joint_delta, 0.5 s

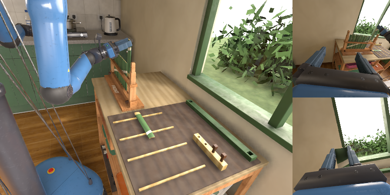R joints -25 -19 118 -108 -64 -87, 453 -253 373, 72 -61 34, -63 -77 -5, 38. L joints 50 25 71 83 -107 94, 528 418 294, 54 -83 -14, -84 -55 0, 94. Torso joints 779. Base. Camera -319 -737 589, 78 35 -52, 45 -89 7

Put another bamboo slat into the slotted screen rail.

R498501470487488530462 B500500500
